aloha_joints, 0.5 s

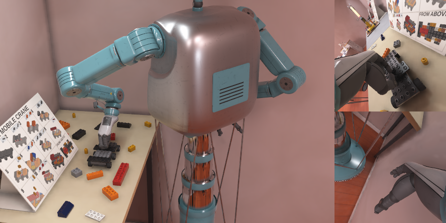R joints -50 14 -4 123 -2 -52 -10, 93 -275 -11, -28 -30 -91, 87 33 -38, 96, tips 15 -12 123, 21 106 124, 4 106 125. L joints 55 46 -103 105 -115 95 23, 244 307 45, 0 0 -100, 69 -73 0, 0, tips 18 -35 105, 19 -55 107, 6 -44 73. Torso joints 436. Base. Camera -1142 999 982, 72 -53 -45, -59 -80 -1
[0.952, 0.805, -1.794, 1.831, -2.009, 1.665, 0.402, 0.00, 0.018, -0.035, 0.105, 0.019, -0.055, 0.107, 0.006, -0.044, 0.073, -0.880, 0.250, -0.077, 2.140, -0.042, -0.910, -0.175, 1.00, 0.015, -0.012, 0.123, 0.021, 0.106, 0.124, 0.004, 0.106, 0.125, 0.436, 0.000, 0.000, 0.000]

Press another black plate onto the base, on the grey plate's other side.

[0.918, 0.758, -1.800, 1.730, -2.027, 1.617, 0.369, 0.00, 0.018, -0.038, 0.105, 0.019, -0.054, 0.106, 0.006, -0.043, 0.073, -0.877, 0.247, -0.079, 2.142, -0.046, -0.917, -0.175, 1.00, 0.015, -0.012, 0.123, 0.021, 0.106, 0.124, 0.004, 0.106, 0.125, 0.435, 0.000, 0.000, 0.000]
